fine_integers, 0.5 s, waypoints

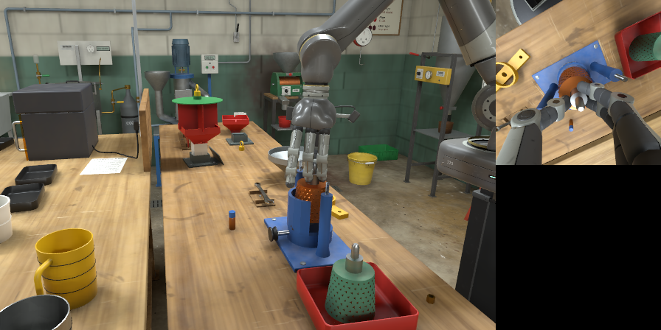R 517 -120 187, 6 7 -100, 62 78 10, 21, tips 0 -23 175, 30 6 177, 0 21 178, -30 94 176. Camera 982 648 486, -35 -89 -30, -93 37 0
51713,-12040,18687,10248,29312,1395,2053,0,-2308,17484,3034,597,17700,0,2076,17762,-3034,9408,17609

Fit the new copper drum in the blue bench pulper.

51499,-12173,18409,15010,27040,1291,561,0,-565,16799,3034,-112,17395,0,248,17060,-3034,9418,17601
